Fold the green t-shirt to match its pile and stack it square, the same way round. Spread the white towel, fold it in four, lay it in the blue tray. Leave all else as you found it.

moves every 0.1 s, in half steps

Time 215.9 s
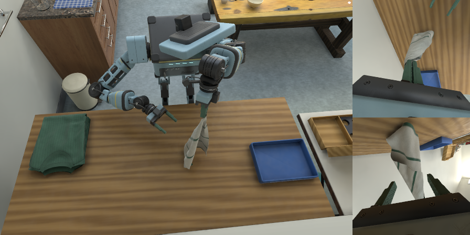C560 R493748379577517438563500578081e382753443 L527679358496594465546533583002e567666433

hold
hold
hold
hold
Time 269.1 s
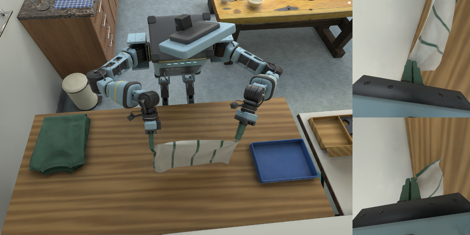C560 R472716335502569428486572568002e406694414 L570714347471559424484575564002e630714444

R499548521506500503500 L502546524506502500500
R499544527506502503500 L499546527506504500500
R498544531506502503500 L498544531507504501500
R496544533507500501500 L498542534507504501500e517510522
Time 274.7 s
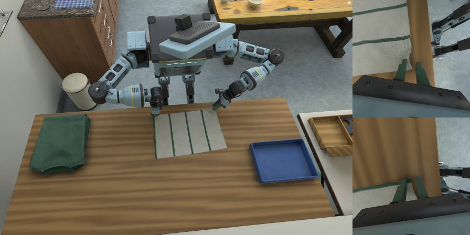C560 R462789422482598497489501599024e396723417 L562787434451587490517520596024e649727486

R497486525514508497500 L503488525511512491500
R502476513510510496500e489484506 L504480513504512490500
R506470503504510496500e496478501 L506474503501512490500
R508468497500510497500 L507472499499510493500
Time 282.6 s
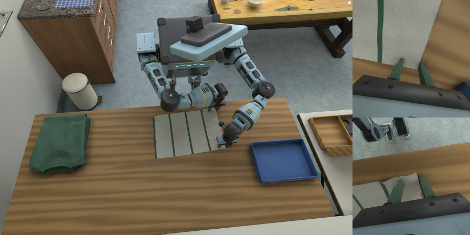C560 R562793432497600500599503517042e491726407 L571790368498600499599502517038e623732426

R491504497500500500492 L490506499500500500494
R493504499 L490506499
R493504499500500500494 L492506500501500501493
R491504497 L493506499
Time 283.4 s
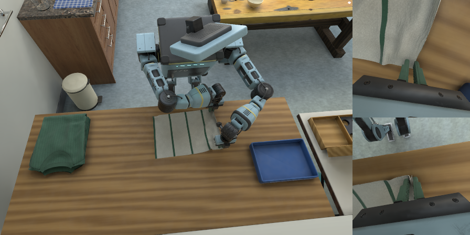C560 R558793431498600500599502516012e488726406 L568791367498600499599502517012e621733425

R491506497 L490506499
hold
hold
R497506500500500500495 L500506500500500500494
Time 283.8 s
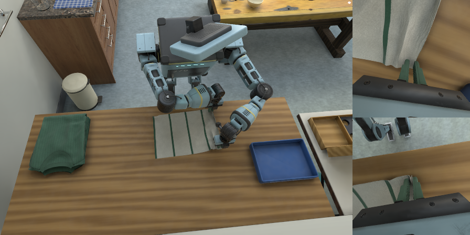C560 R557793431498600500599502517010e487726406 L567790367497600499599503517012e620733425

R497506500500500500495 L500506500500500500494
hold
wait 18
L499506501500500500495
hold
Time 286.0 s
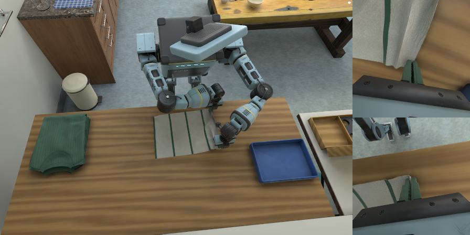C560 R557793431498600499599502517003e487726405 L567791367497600499599503517000e620733425

L500506500
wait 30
L503506500
L507506501501500499500
L514506503
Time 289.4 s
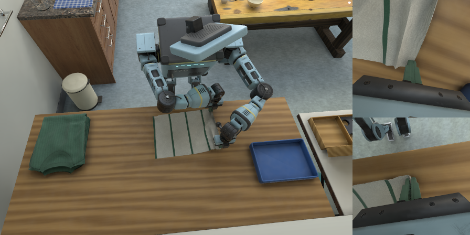C560 R557793431498600499599502517003e487726405 L567791367498600499599503516000e620733425

L520506503e511494506
L521506504501500499500
L521506504
L521506504500500497500
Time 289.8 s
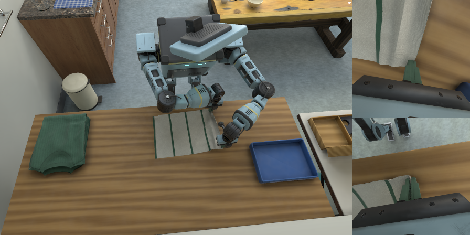C560 R557793431498600499599502517003e487726406 L571791368498600500599502516000e623732426

L521506504
L521506504
L521506504501500499500
L517506503
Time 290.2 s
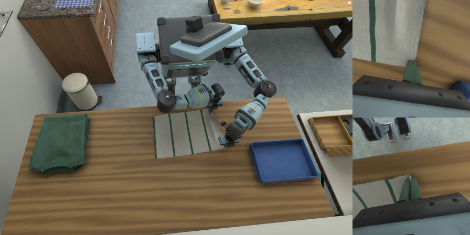C560 R557793431498600499599502517003e487726406 L575791369499600499599501516000e625732428

L510506501
hold
L504506501
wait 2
L503502500
L503498500501500499510
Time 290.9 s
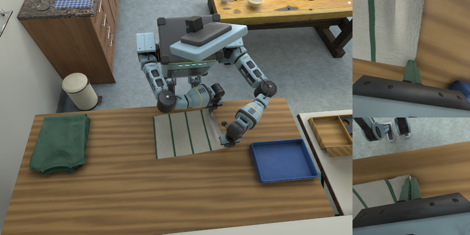C560 R557793431498600500599502517003e487726406 L576790369499600500599501516000e626732428

L503490500501500499508
L497484500500500500513
L490484499
L486488497500500500523
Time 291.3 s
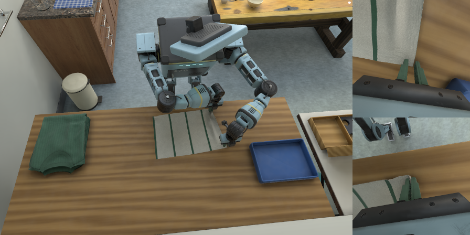C560 R557793431498600500599502517003e487726406 L575788369499600500599501516020e626730427

L483492497
L483496497500500500507
L482502496
L482504496
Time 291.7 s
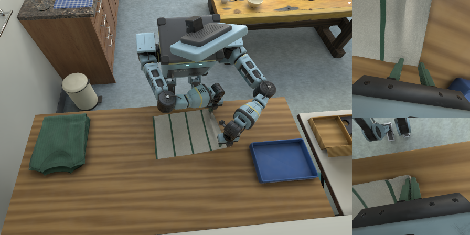C560 R557793431498600500599502517003e487726406 L572787368500600500599500516039e623730426

L486504497
L493502499
L497502500
L499502501500500500503
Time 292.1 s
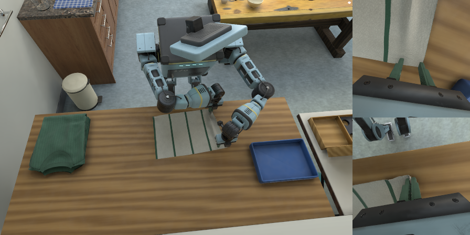C560 R557793431498600500599502517003e487726406 L569787368500600500599500516039e622731425

hold
hold
L501500499
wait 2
L500504500
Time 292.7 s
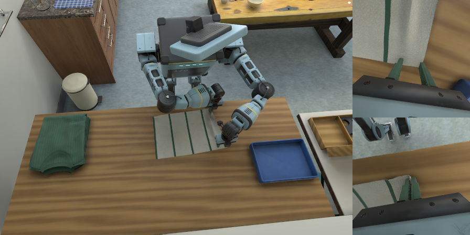C560 R557793431498600500599502517003e487726406 L569787368500600500599500516042e622731425

L500508500
L500514500
L500516500
L500512503
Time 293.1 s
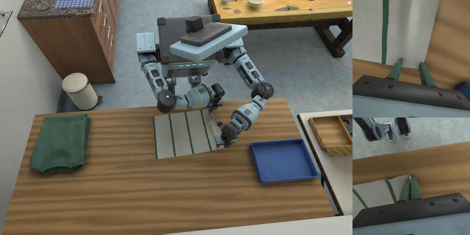C560 R557793431498600500599502517003e487726406 L569790368500600500599500516042e621732425

L499508501
L500504500
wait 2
L499504499
L496504499500500500492
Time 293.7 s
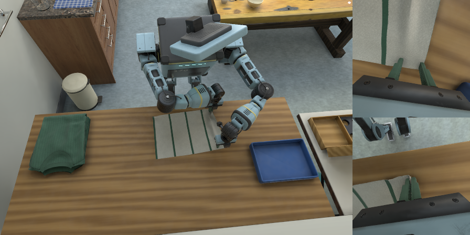C560 R557793431498600499599502517003e487726406 L569790368500600500599500516042e621732425

L493504499e494494494
L490504499500500500490
L493504499
L493504499500500500492
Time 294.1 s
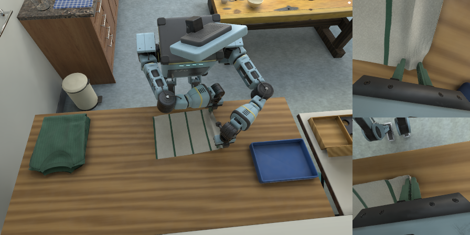C560 R557793431498600499599502517003e487726406 L568790368500600500599500516025e620731424

L493504499
L493504499501500499494
L493504499
L493504499500500500494
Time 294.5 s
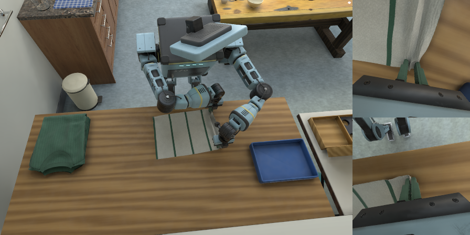C560 R557793431498600499599502517003e487726406 L566790368500600500599500516012e619731424

L490504499
L490504499
hold
hold
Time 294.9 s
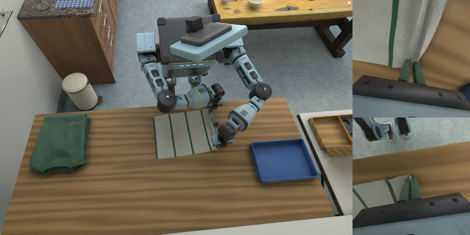C560 R557793431498600499599502517003e487726406 L565790367500600500599500516011e618732423

L500504500500500500494
L500504500500500500494
L500504500
hold
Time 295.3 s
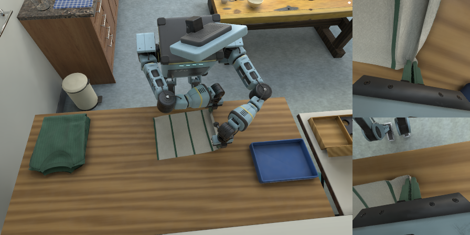C560 R557793431498600499599502517003e487726406 L565790367500600500599500516003e618732423

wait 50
R497496500 L500494500
R496484499 L499482499
R496464499501500499500 L496466499
R493452499501500496500e486470492 L492456500
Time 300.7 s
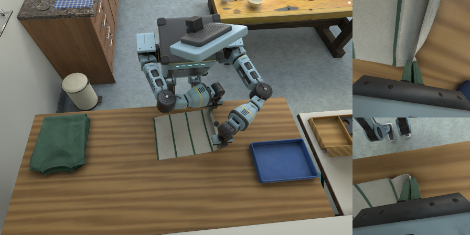C560 R557789431498600500599502517003e486724405 L564787367500600500599500517003e618730423

R487450499 L487452499
R484450499 L484452496497500500500
R477452497500500500500 L480452495
R473454496 L476456496496500499500
